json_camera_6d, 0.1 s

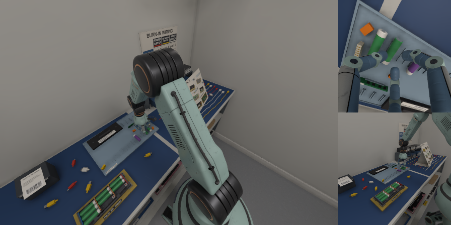R -176 114 775, 0 72 70, -64 53 -55, 29, tips 0 -23 147, 20 12 147, -19 12 147. Base. Camera 680, 0 -71 -70
{"arm": {"position": [-0.176, 0.114, 0.775], "rotation": [0.765, 0.451, -0.460, -0.644, 0.532, -0.550], "gripper": 0.029, "thumb": [0.000, -0.023, 0.147], "index": [0.020, 0.012, 0.147], "middle": [-0.019, 0.012, 0.147]}, "base": [0.000, 0.000, 0.000]}

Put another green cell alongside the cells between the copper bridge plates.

{"arm": {"position": [-0.176, 0.115, 0.777], "rotation": [0.767, 0.454, -0.453, -0.642, 0.535, -0.550], "gripper": 0.030, "thumb": [0.000, -0.022, 0.147], "index": [0.020, 0.011, 0.147], "middle": [-0.019, 0.012, 0.146]}, "base": [0.000, 0.000, 0.000]}
